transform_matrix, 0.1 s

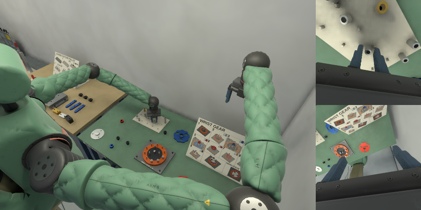R 781 -486 609, 0 0 -100, 0 -100 0, 110. L 800 127 36, -1 0 -100, 73 -68 -1, 26. Base. Camera 122 -678 1159, 50 55 -67, 73 -69 -3
right matrix: 1.000 0.000 -0.002 0.781 0.000 -1.000 0.001 -0.486 -0.002 -0.001 -1.000 0.609; gripper: 0.110
left matrix: 0.678 0.735 -0.006 0.800 0.735 -0.678 0.003 0.127 -0.002 -0.007 -1.000 0.036; gripper: 0.026
base: 0.000 0.000 0.000

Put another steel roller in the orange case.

left matrix: 0.679 0.734 -0.004 0.800 0.734 -0.679 0.003 0.127 -0.001 -0.005 -1.000 0.033
